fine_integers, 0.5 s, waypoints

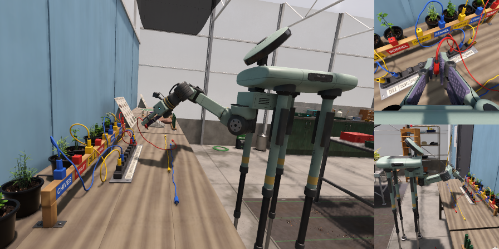R 724 23 1020, 67 -34 -66, -45 -89 0, 12. Base. Camera 654 966 1174, -14 -98 -16, -99 13 8
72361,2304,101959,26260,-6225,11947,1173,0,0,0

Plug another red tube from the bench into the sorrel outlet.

77656,-3086,99060,22973,-3128,18775,39,-2,-3,-3
